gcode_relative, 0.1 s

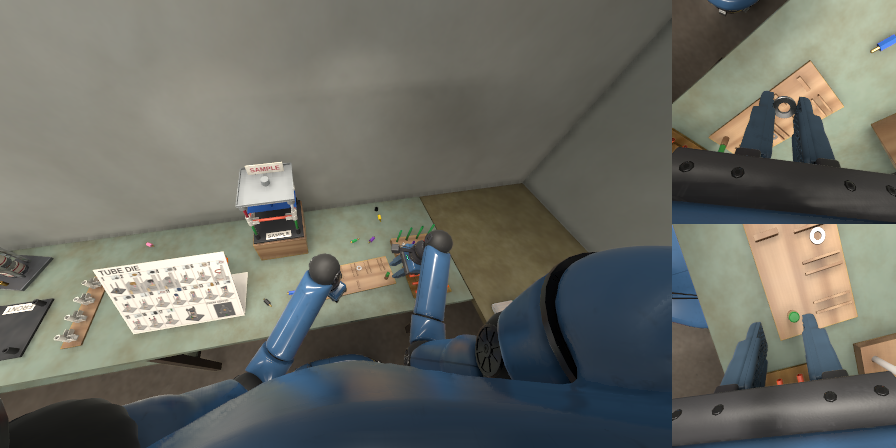R 412 -298 126, 11 35 -93, 99 -10 8, 36. L 350 -43 180, 7 -6 -100, 74 67 1, 22. Base. Camera 102 -14 901, 58 -11 -81, -19 -98 0

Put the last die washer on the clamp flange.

T1 G91 G1 X14.0 Y16.5 Z-11.7 A2.4 B0.6 C1.6 S36.4
T2 G91 G1 X0.0 Y0.0 Z0.0 A0.0 B0.0 C0.0 S9.3
